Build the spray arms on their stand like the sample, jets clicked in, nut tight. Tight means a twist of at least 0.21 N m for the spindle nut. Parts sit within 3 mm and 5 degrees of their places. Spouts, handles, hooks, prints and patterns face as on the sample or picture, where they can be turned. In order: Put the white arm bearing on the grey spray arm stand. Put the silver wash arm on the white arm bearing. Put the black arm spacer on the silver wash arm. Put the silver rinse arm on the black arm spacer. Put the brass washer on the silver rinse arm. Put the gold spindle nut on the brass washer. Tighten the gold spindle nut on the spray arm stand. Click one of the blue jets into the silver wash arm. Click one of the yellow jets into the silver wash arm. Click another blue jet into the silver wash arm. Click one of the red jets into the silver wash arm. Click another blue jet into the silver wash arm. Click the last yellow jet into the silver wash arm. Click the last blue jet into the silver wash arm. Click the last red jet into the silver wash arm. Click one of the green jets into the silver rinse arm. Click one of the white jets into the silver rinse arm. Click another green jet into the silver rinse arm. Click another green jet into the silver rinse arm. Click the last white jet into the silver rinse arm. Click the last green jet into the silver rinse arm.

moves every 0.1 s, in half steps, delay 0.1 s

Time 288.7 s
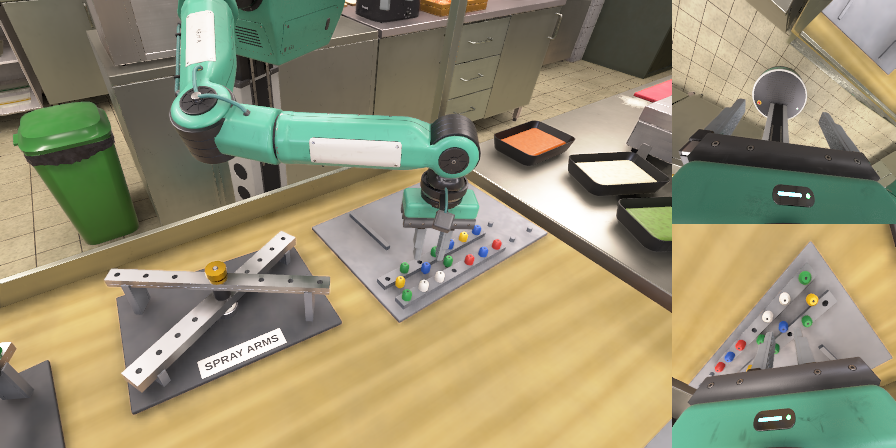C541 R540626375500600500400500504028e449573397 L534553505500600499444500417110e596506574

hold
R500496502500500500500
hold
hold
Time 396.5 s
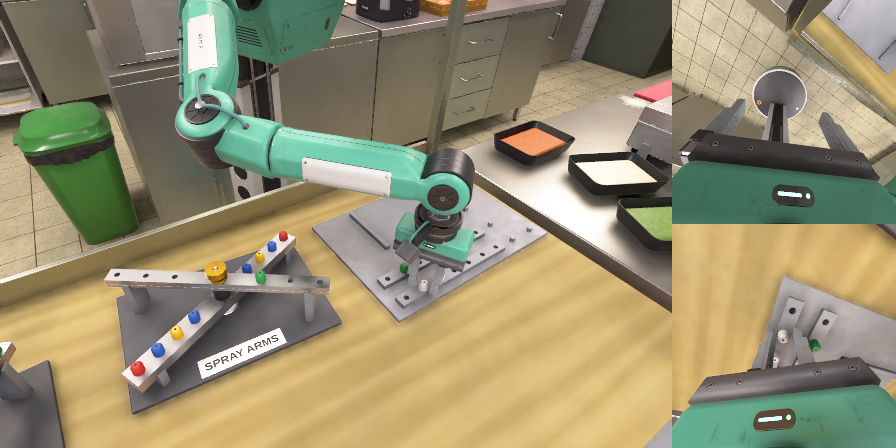C541 R537633364500600501411500546028e450576398 L534553505500600499444500417110e596506574

hold
hold
hold
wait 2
R498480502
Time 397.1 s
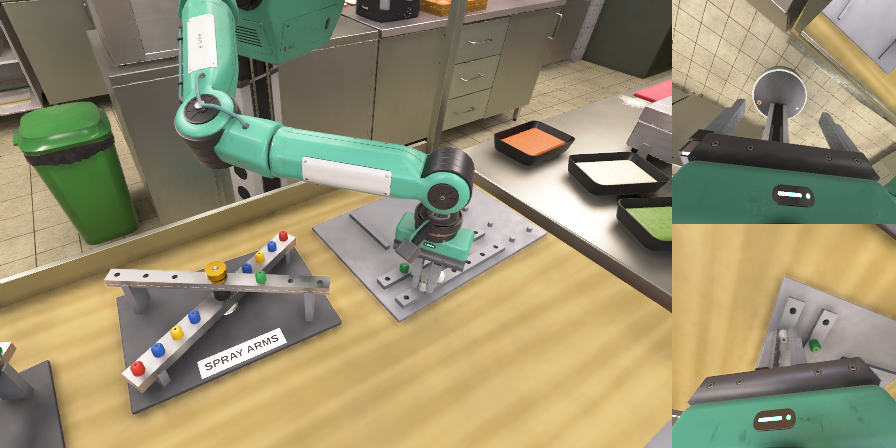C541 R537633364500600500411500546014e450576398 L534553505500600499444500417110e596506574

R494460501
R474454498
R450456493
R431456488
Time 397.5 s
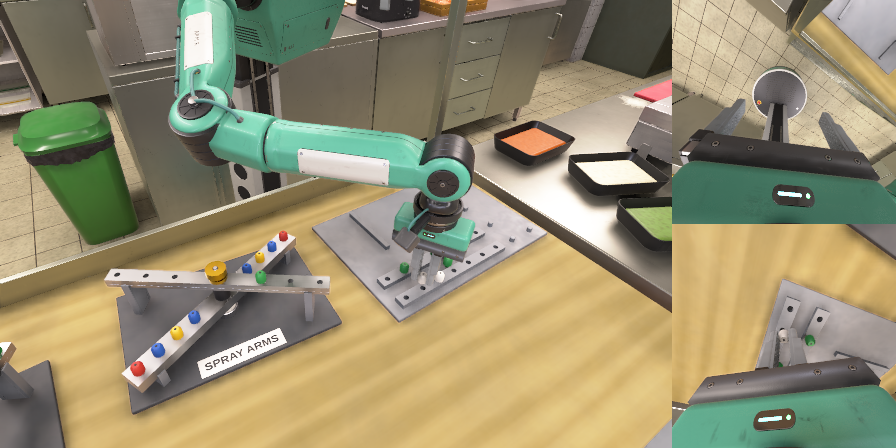C541 R533626363500600499411500546014e444573396 L534553505500600499444500417110e596506574

R417456484
R413458484
R413460484
R411464486
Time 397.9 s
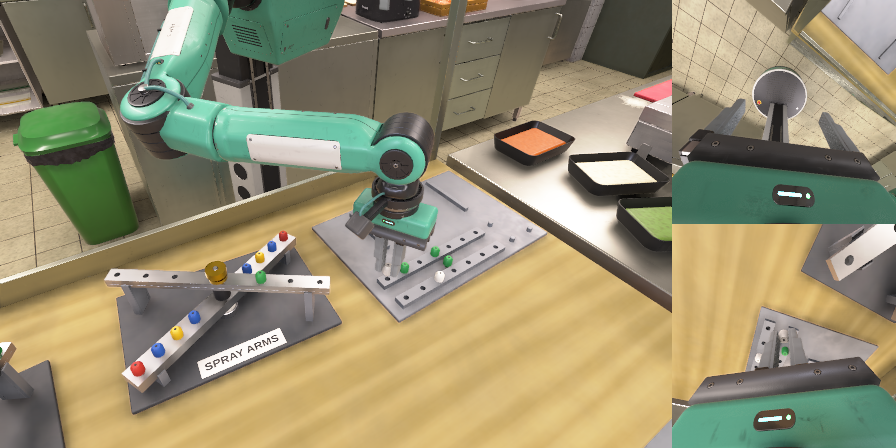C541 R515617359500600499411501546014e426567394 L534553505500600499444500417110e596506574

R411466486
R409466484
R411472484
R419478484
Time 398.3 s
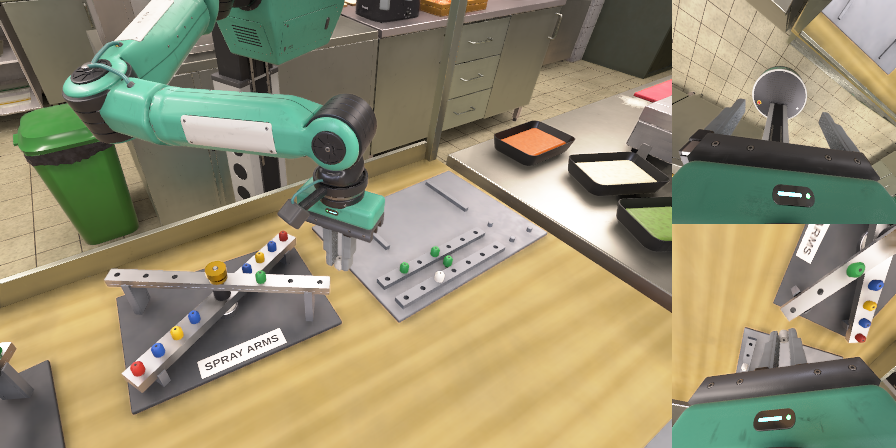C541 R495610355500600500411500546014e409560395 L534553505500600499444500417110e596506575

R431488488
R453498492
R470508495
R486506499
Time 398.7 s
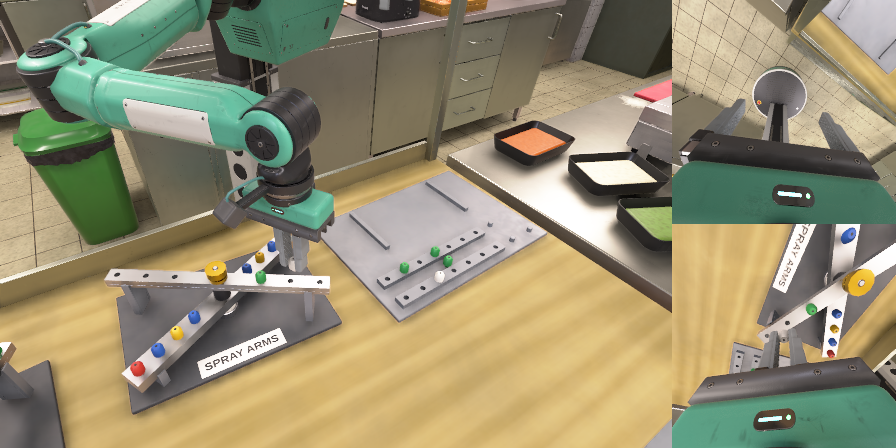C541 R482608352500600500411500546014e400555397 L534553505500600499444500417110e596506575

hold
hold
hold
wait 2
R501508506
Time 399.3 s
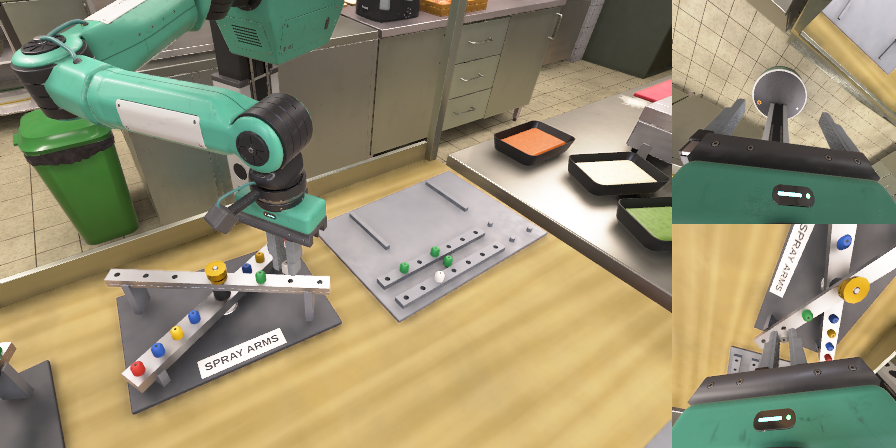C541 R481609352500600500411500546014e400555397 L534553505500600499444500417110e596506575

R503520508
R503522506
R502516502
R500512502
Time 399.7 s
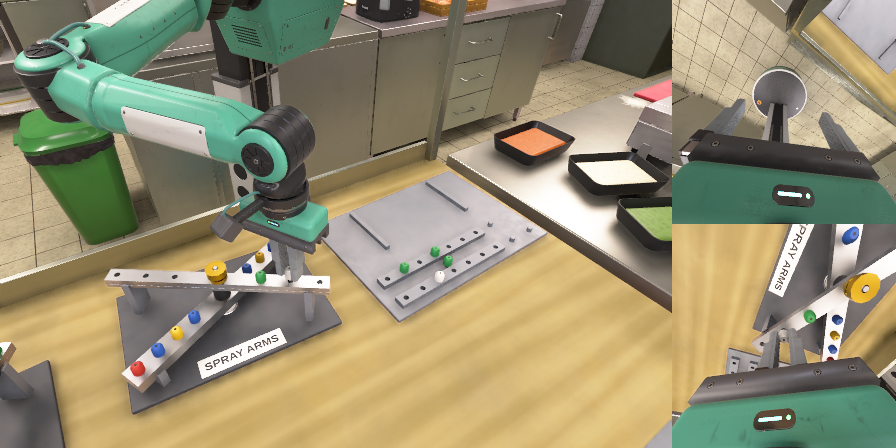C541 R482614352500600500411500546014e400557397 L534553505500600499444500417110e596506575

R500510504
R500506504
hold
hold
R500500502500500500512
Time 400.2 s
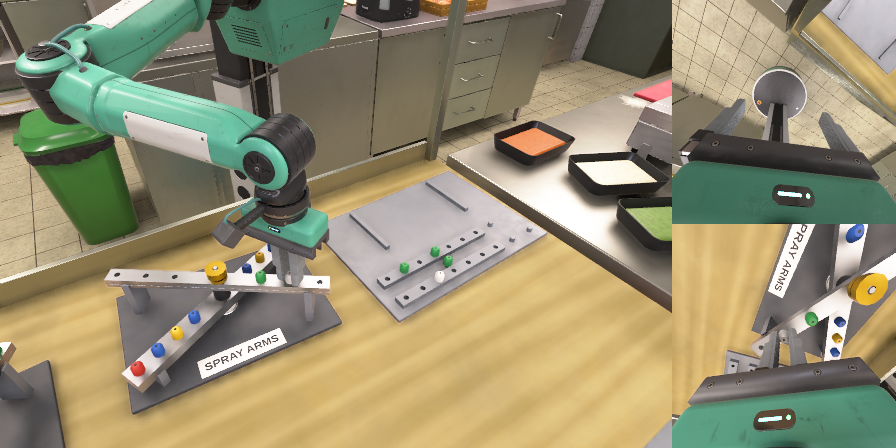C541 R482615352500600500411500546014e400557397 L534553505500600499444500417110e596506575

hold
hold
hold
R498492504
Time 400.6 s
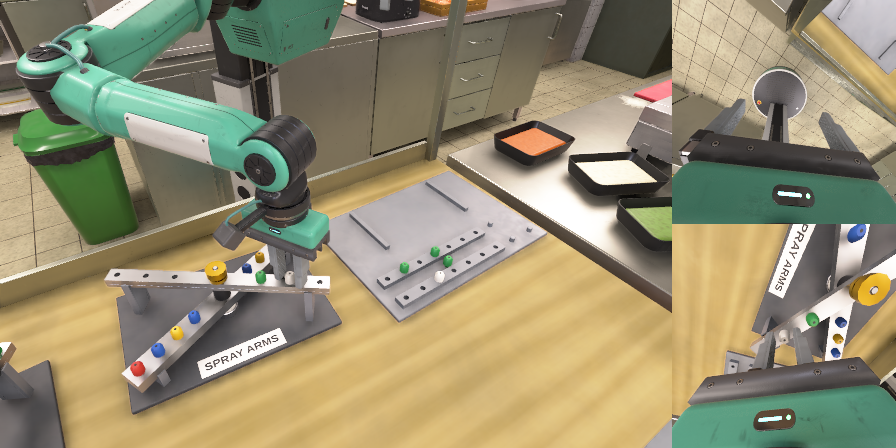C541 R482616352500600500411500546026e400557397 L534553505500600499444500417110e596506575

R500480504
R500470504
R500476504
R500486502
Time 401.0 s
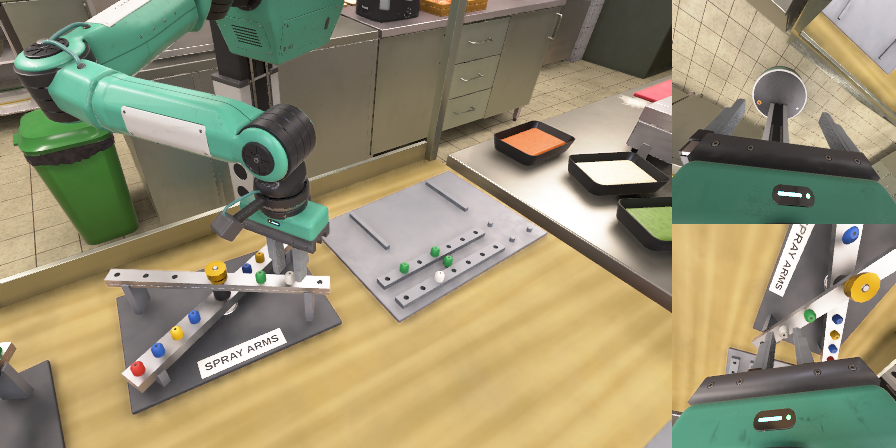C541 R482611353500600500411500546026e400556397 L534553505500600499444500417110e596506575

R500494502
hold
R500498504500500500474
hold
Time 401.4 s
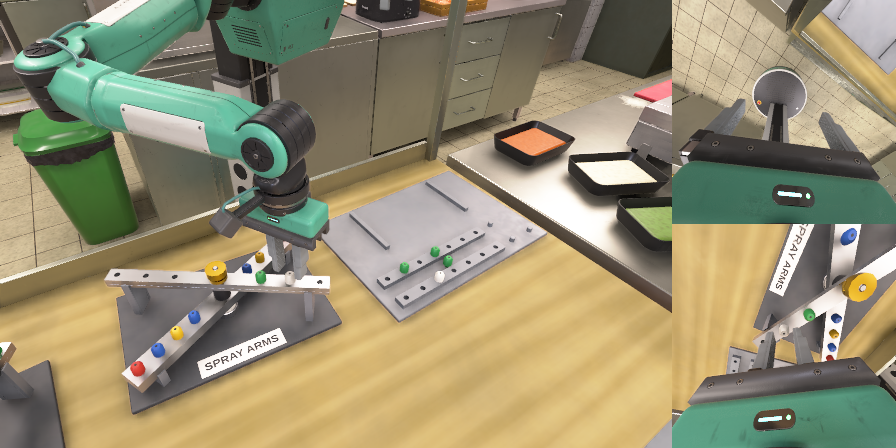C541 R482611352500600500411500546021e400556397 L534553505500600499444500417110e596506575

hold
hold
R500498502
R500506502
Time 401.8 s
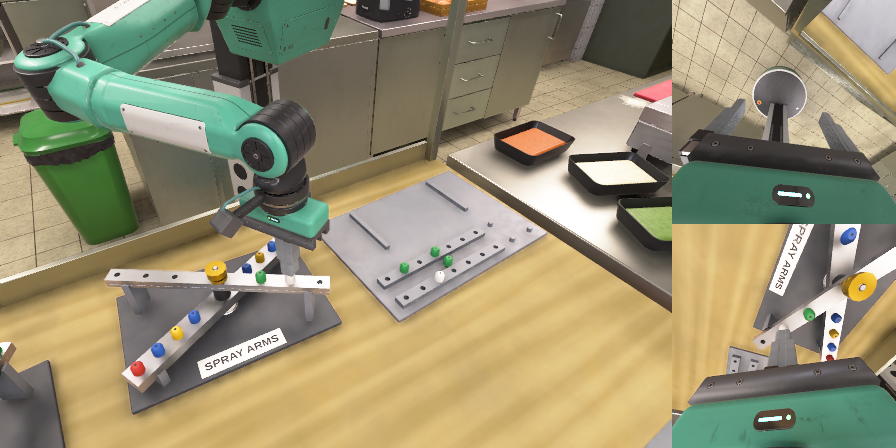C541 R482611353500600500411500546000e400556397 L534553505500600499444500417110e596506575

R498516502
R498524504
R498532504
R498534502
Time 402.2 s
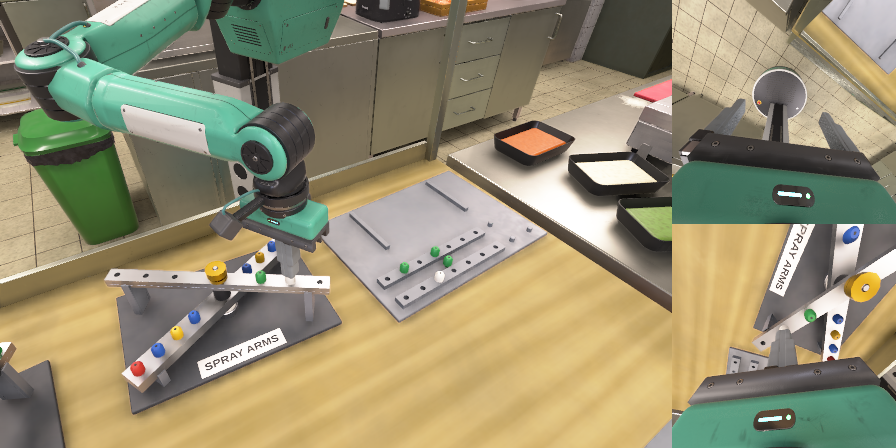C541 R482613353501600499411501546000e400556397 L534553506500600499444499417110e596506574

R498534502
hold
hold
R498514502
R500496504
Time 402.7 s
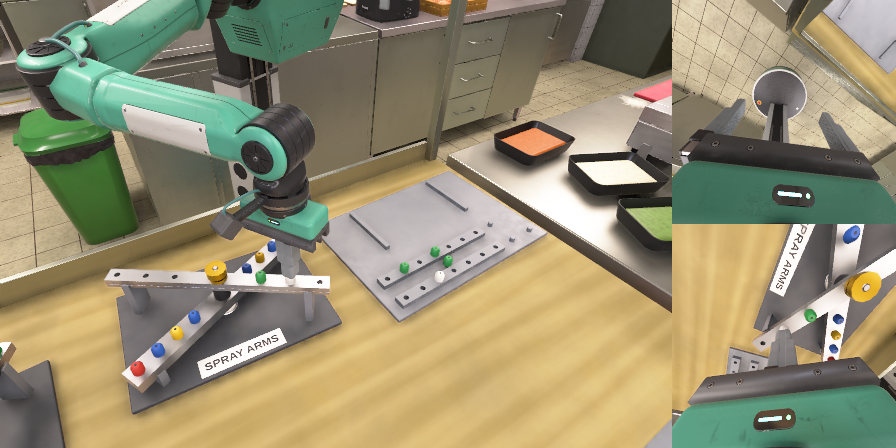C541 R482613353500600499411501546000e400557397 L534553506500600499444499417110e596506574

R507484507
R521476514
R544484526498500498500
R565502536498500500528
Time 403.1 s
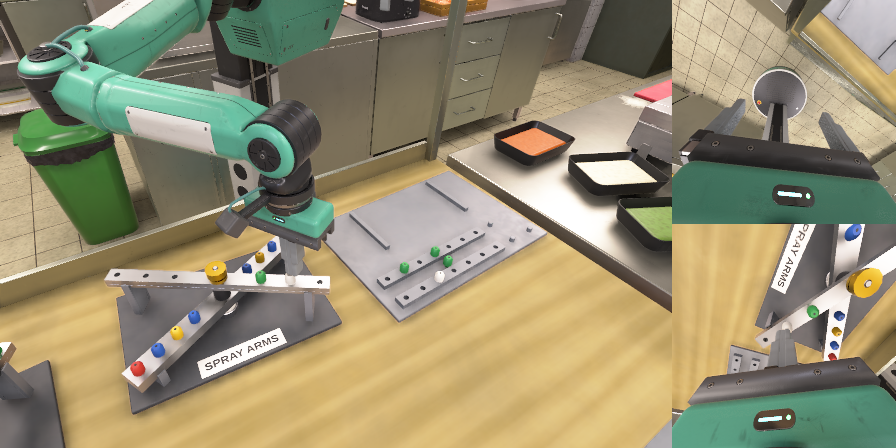C541 R485610354500600500411500546000e404558396 L534553505500600500444500417110e596506575

R580516542
R585522540
R585526540
R584526542500500498500
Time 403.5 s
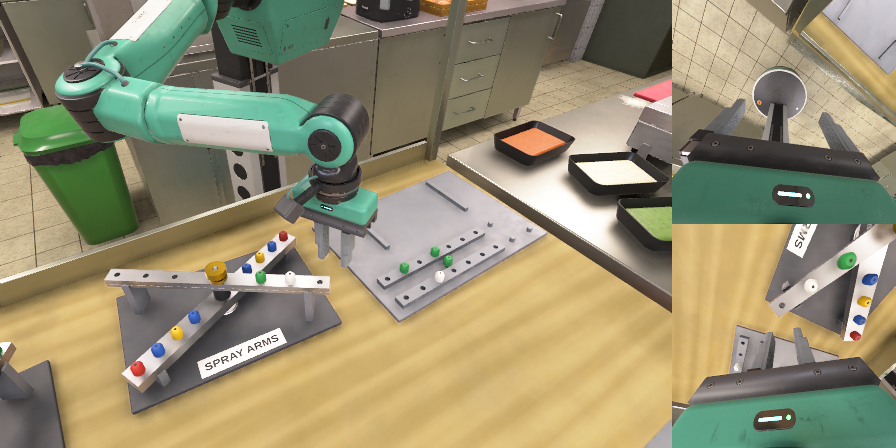C541 R503614362500600500411500546028e418566395 L534553505500600499444500417110e596506574

R582528544
R580530542
R573528537
R562526530
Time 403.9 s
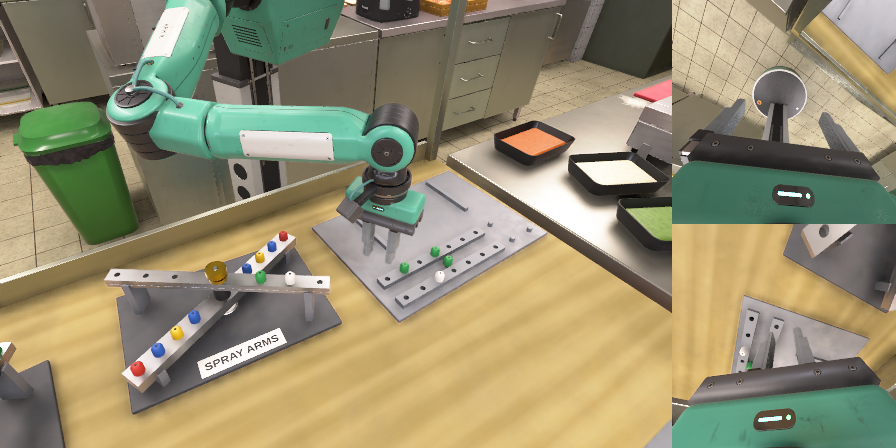C541 R521621371500600500411500546028e433572395 L534553505500600499444500417110e596506574

R542522522
R525518514
R509508507
R502500504
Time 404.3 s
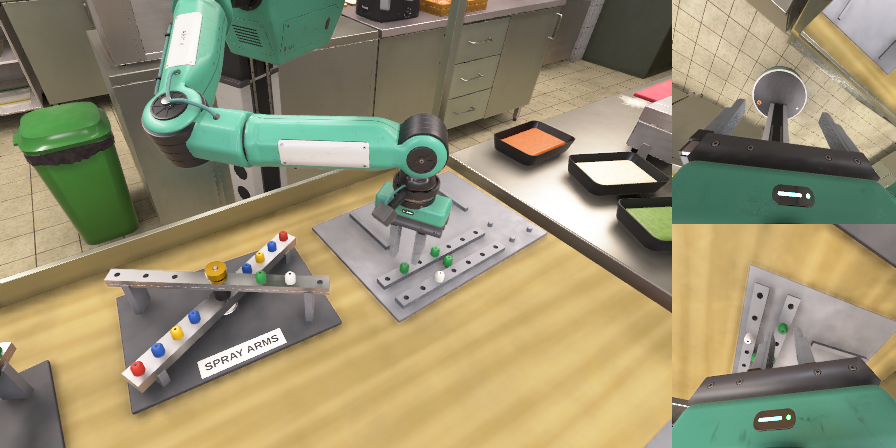C541 R530626374500600500411500546028e439575396 L534553505500600499444500417110e596506574

hold
R500498504
hold
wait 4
R498512502
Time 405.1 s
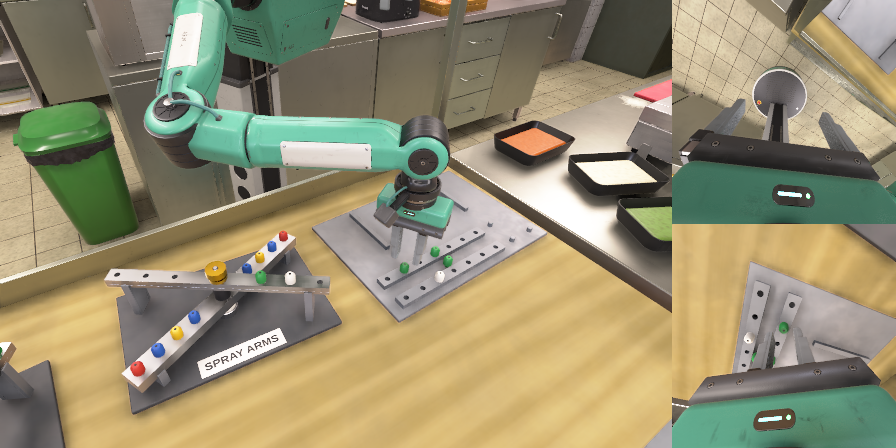C541 R530626374500600500411501546028e439575397 L534553505500600499444500417110e596506574

R498526502
R500530502
R500522502
R498512502
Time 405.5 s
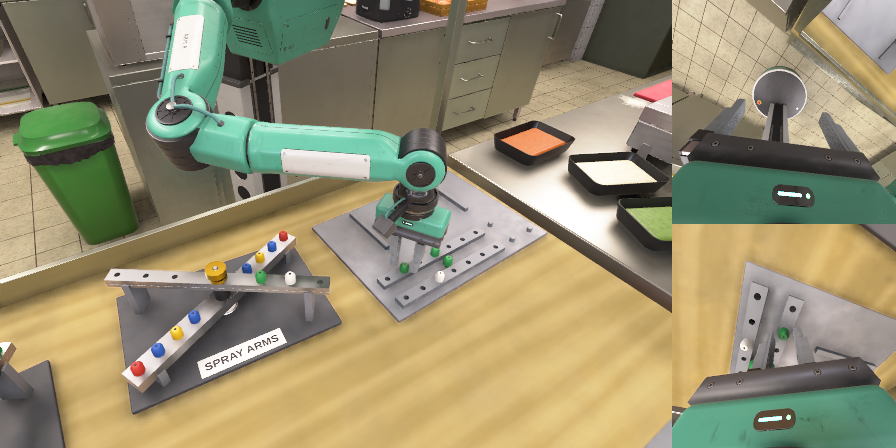C541 R530633374500600500411501546028e439577397 L534553505500600499444500417110e596506574

hold
hold
R500496502500500500472
hold
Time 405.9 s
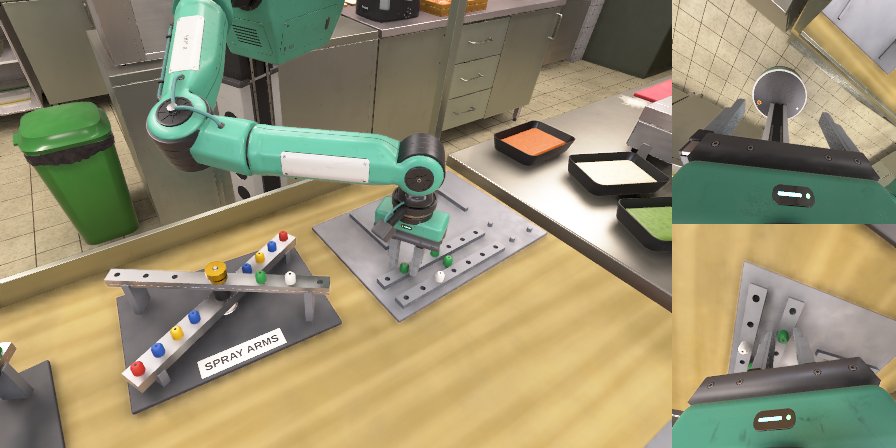C541 R530633374500600500411501546015e439577397 L534553505500600499444500417110e596506574

hold
R500498504
hold
hold
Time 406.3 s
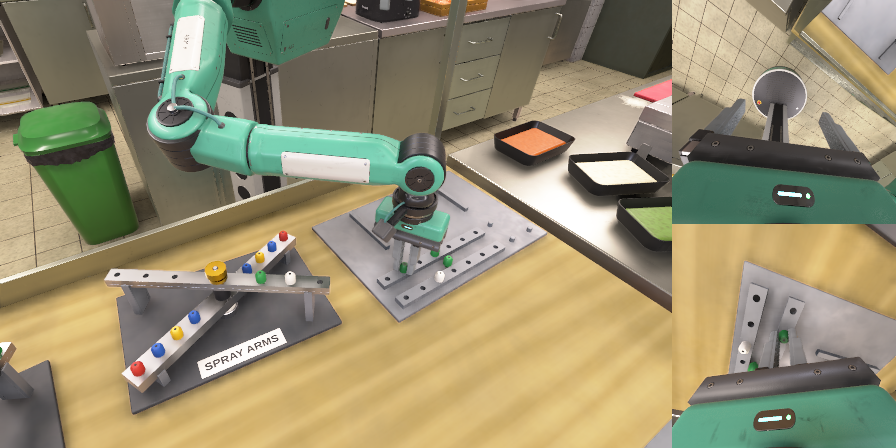C541 R530633374500600500411501546014e439577397 L534553505500600499444500417110e596506574

hold
R498478502
R490456497
R467446483
R445446469
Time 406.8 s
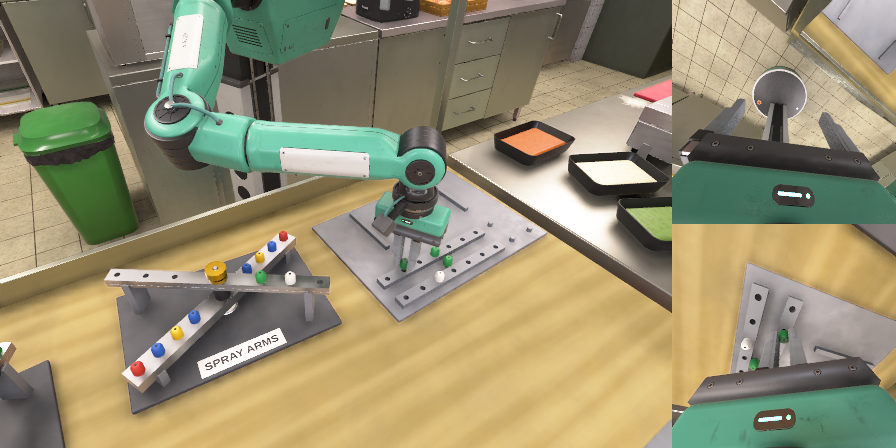C541 R528627373500600500411501546014e436574396 L534553505500600499444500417110e596506574

R427448459
R418450454
R416452450
R416456450
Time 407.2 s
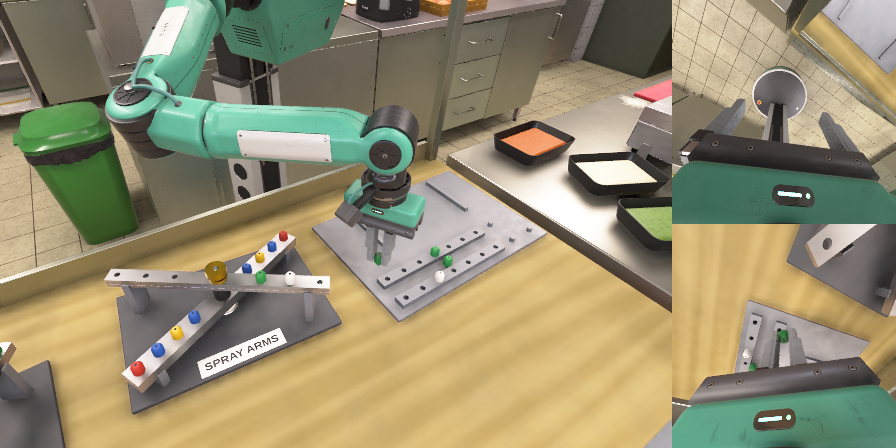C541 R512616363501600500411501546014e422566394 L534553505500600499444500417110e596506574

R422464455500500502500
R429470461
R446482471
R466492481
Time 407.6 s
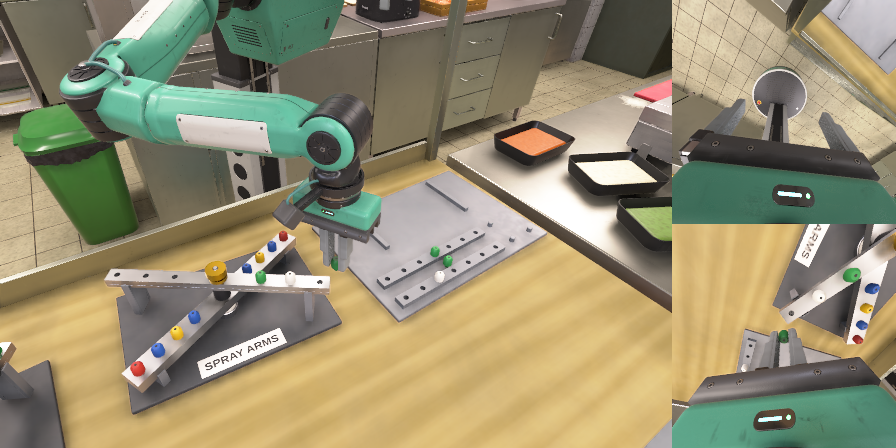C541 R495609353500600500411500546014e412560395 L534553505500600499444500417110e596506575

R483496492
hold
hold
hold
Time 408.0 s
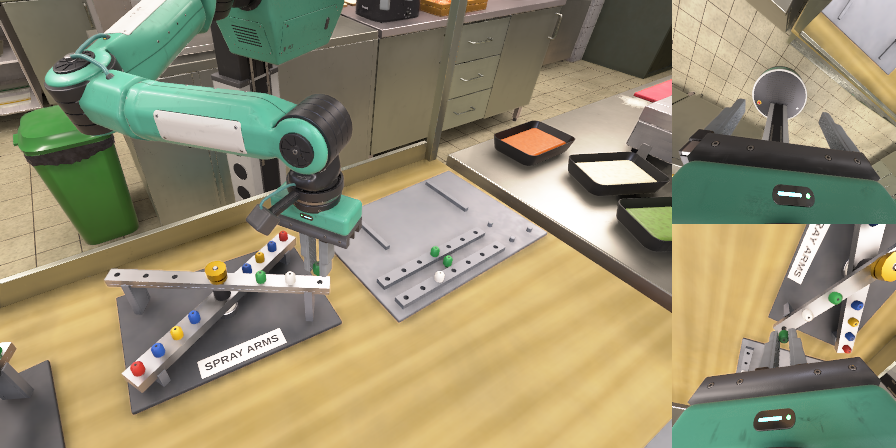C541 R492609351500600500411500546014e410560395 L534553505500600499444500417110e596506575

R500498502
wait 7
R501508506
R501518508
R501520506
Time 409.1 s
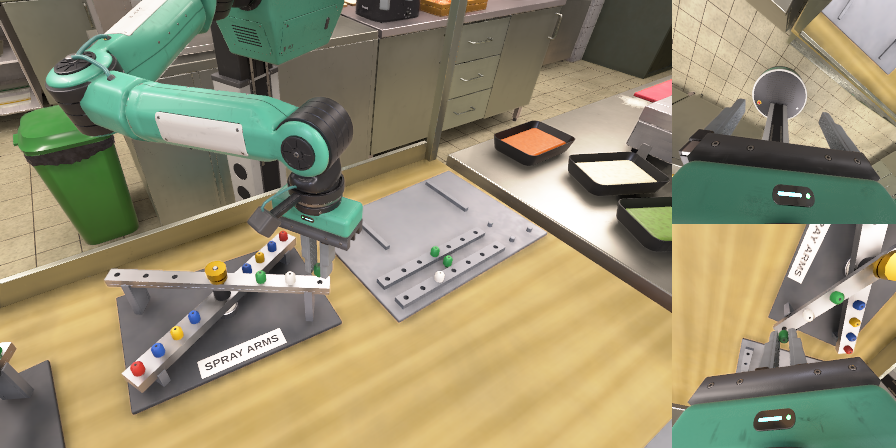C541 R493612352500600500411500546014e410561395 L534553505500600499444500417110e596506575

R500518504
R500514504
R500512504
hold
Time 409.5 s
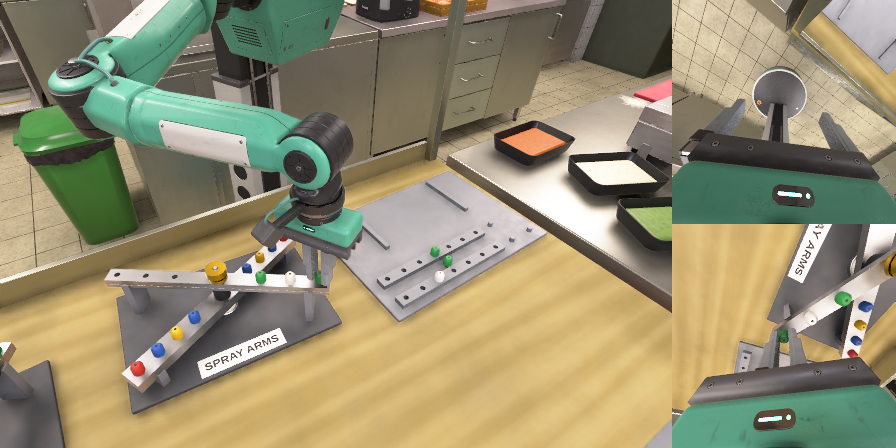C541 R493616352500600500411500546014e410562395 L534553505500600499444500417110e596506575

hold
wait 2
R500500504500500500512
hold
hold
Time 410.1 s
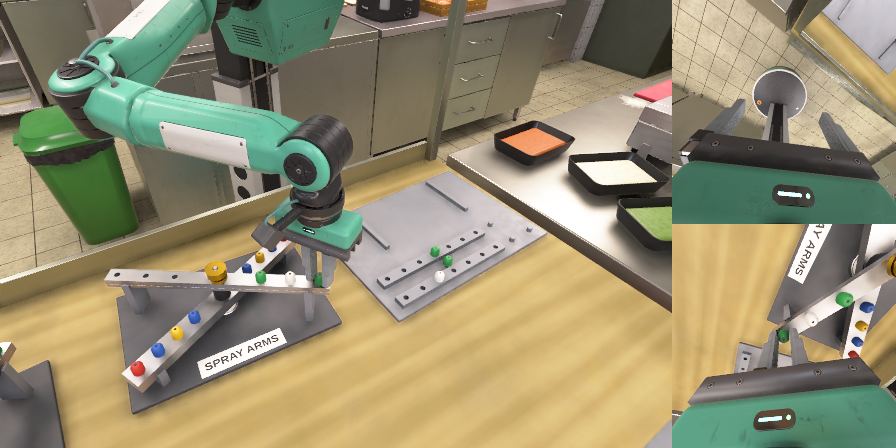C541 R493616352500600500411500546026e410562395 L534553505500600499444500417110e596506575

hold
R498486502
R498472502
R500470502
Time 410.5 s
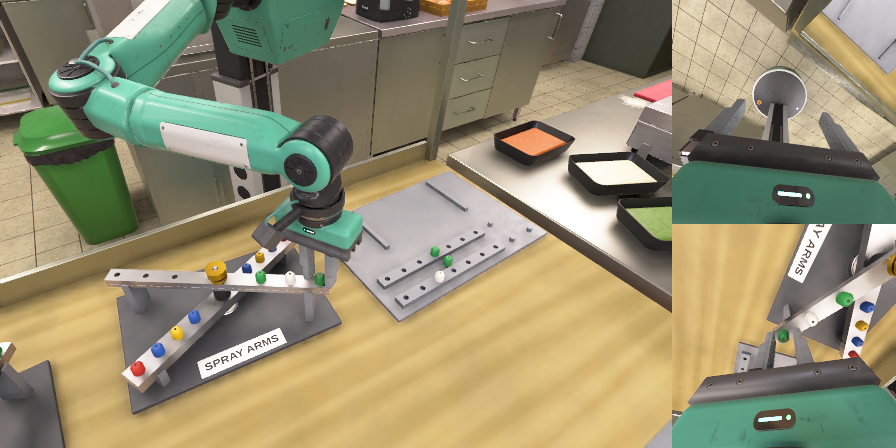C541 R493613352500600500411500546026e410561395 L534553505500600499444500417110e596506575

R500480504
hold
hold
R500498502500500500474
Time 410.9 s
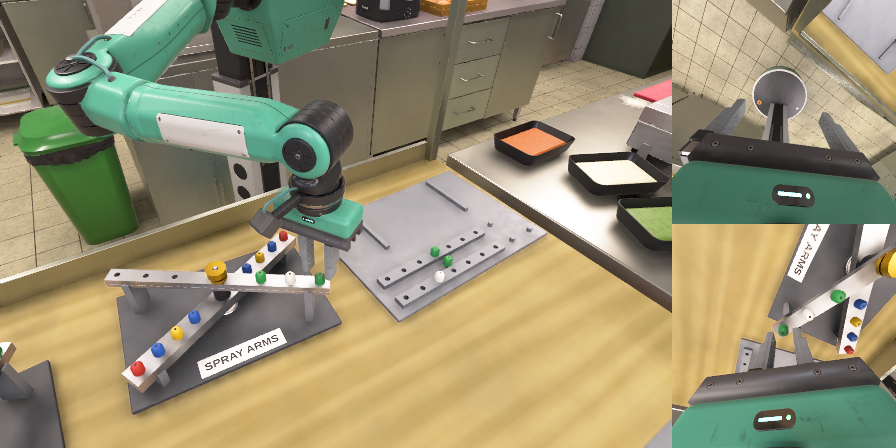C541 R493611352500600500411500546026e410560395 L534553505500600499444500417110e596506575

hold
hold
hold
hold
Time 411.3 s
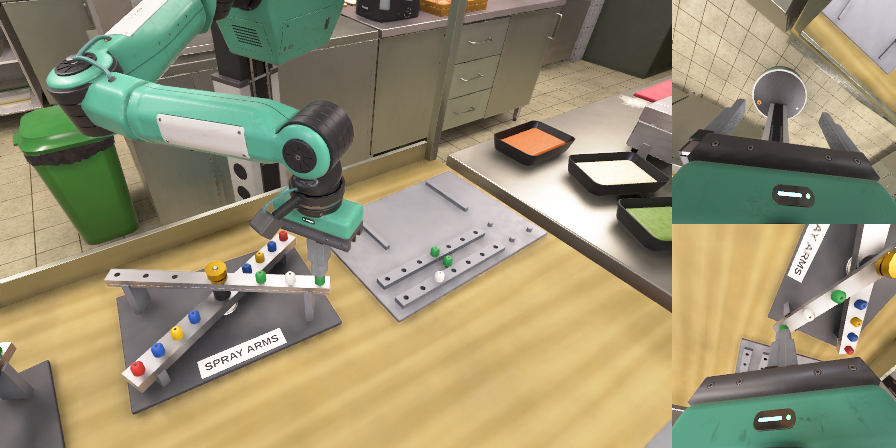C541 R493611352500600500411500546000e410561395 L534553505500600499444500417110e596506575

R500506502
R500518502
R500524504
R498530504
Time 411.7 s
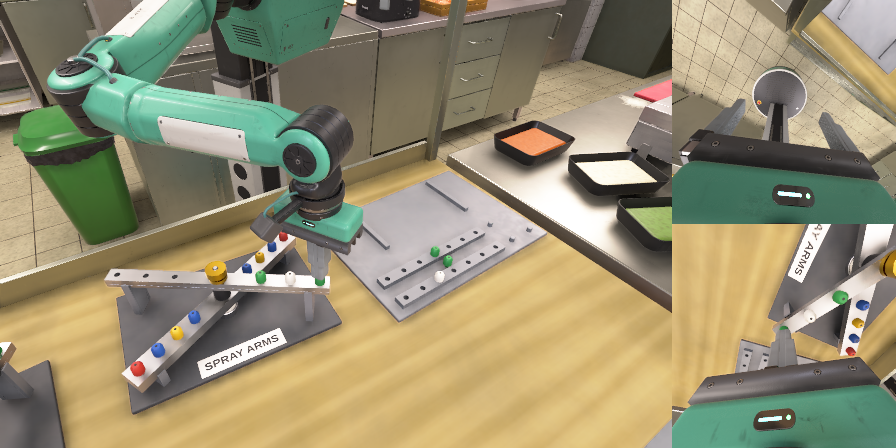C541 R493613352500600499411501546000e410561395 L534553506500600499444499417110e596506575

R498534504
hold
hold
hold
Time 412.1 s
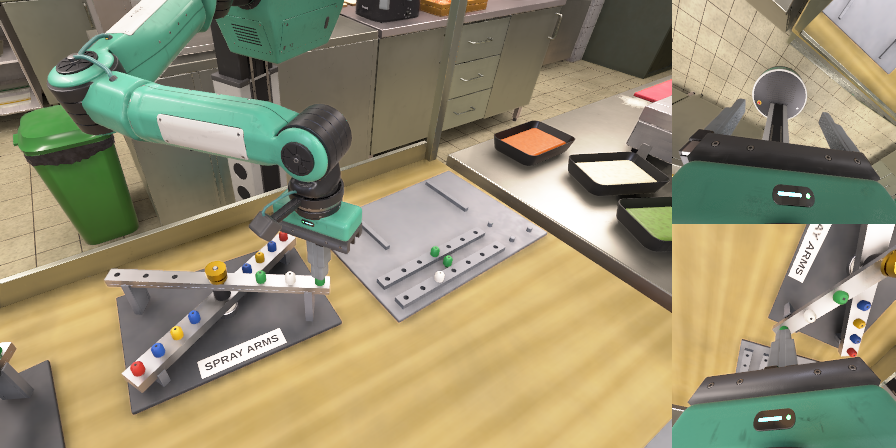C541 R493613352501600499411501546000e410561395 L534553506500600499444499417110e596506574

hold
R498512504
R502492504504498502500
R513484511502496500500
R528480523500492500500
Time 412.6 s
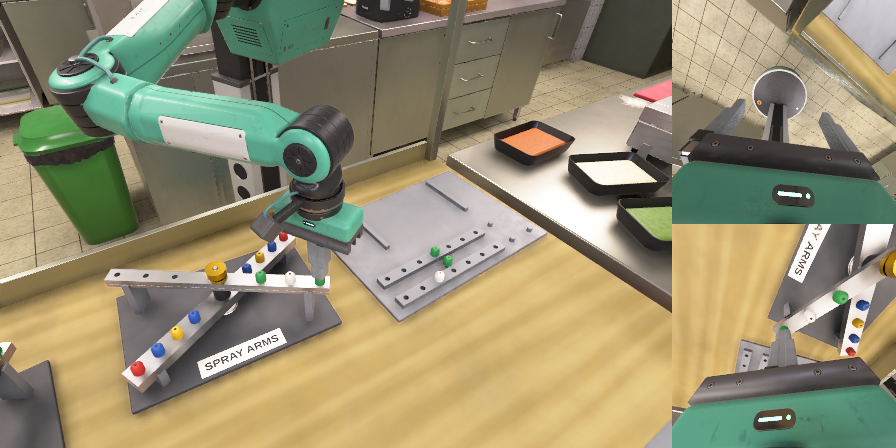C541 R494612352500600500411500545000e411561395 L534553505500600500444500417110e596506574

R552490541498484500500
R573504553498478500528
R587514558500476500500
R591520557500476500500
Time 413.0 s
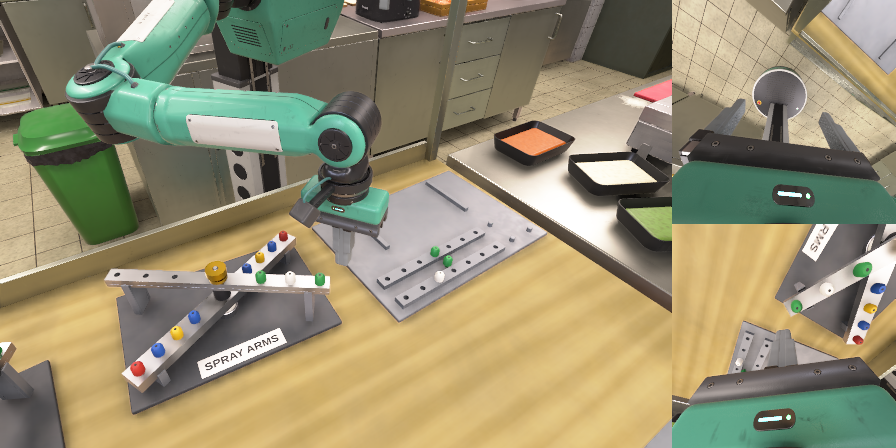C541 R507612361500600500406500533008e422565394 L534553505500600499444500417110e596506575

R589522557500476500500
R587522558500474500500
R587524560500474498500
R587526558500476498500
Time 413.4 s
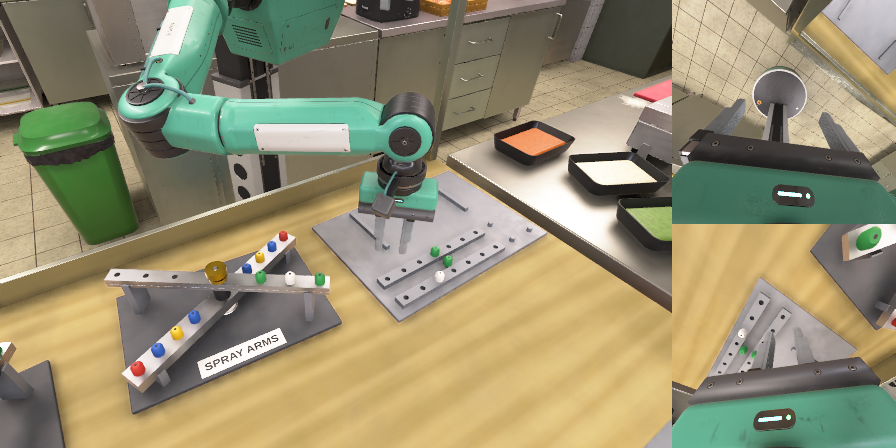C541 R527618373499600500401499515028e439571395 L534553505500600499444500417110e596506574

R579526554500478500500
R568528547500480500500
R547524533498484498500
R528518521498490498500
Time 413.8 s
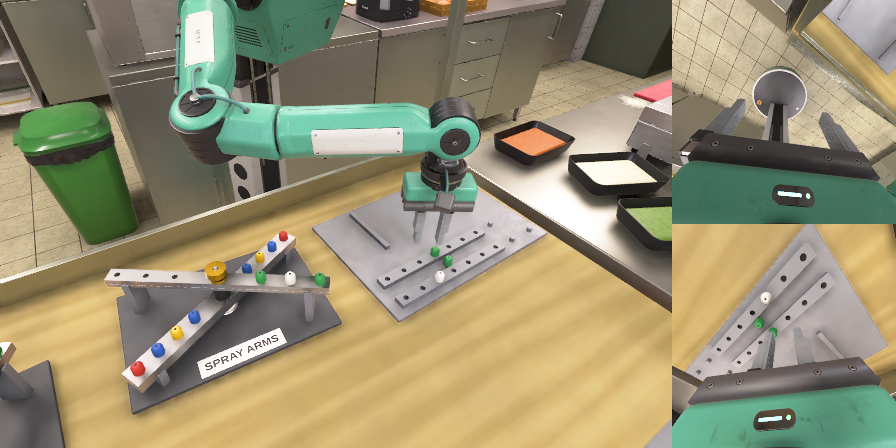C541 R544625384500600500400500497028e452574398 L534553505500600499444500417110e596506574

R511510511
R503502506500498500500
R500498502
hold
